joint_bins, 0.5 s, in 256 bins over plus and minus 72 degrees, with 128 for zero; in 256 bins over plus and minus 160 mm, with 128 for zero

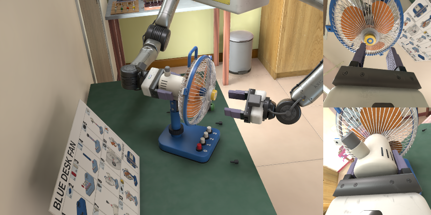R joints 38 -11 -42 56 103 -80 113, 447 216 238, -51 86 -6, 82 46 -34, 69. L joints -15 82 -35 102 26 54 53, 357 401 224, 58 -81 2, 73 51 -46, 54. Torso joints 464. Base. Camera 983 1041 812, -42 -72 -55, -83 55 -9

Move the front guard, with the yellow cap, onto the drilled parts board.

128 128 128 128 128 128 128 161 131 126 127 129 122 131 135 146 128 128 128 128
